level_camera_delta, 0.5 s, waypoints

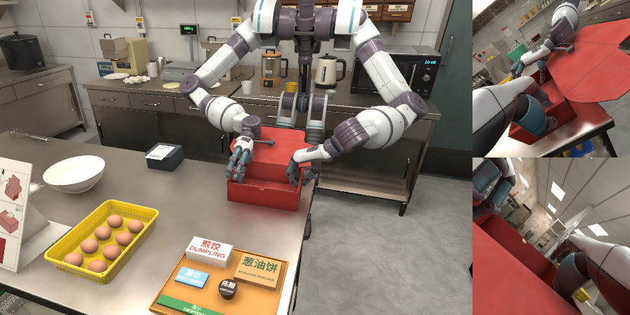R -14 593 919, -33 74 -59, -12 -65 -75, 94, tips 30 3 155, 30 115 156, 6 118 155. L 221 605 899, -9 100 3, 95 10 -30, 3, tips 22 -48 152, 29 -72 156, 5 -72 155. Base. Camera 1464, -1 49 87, 100 2 0

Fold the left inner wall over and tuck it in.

R497500507488504506483t492512500i500492501m500494500 L503502499500500499497t503475489i499523491m500511495 B500500500
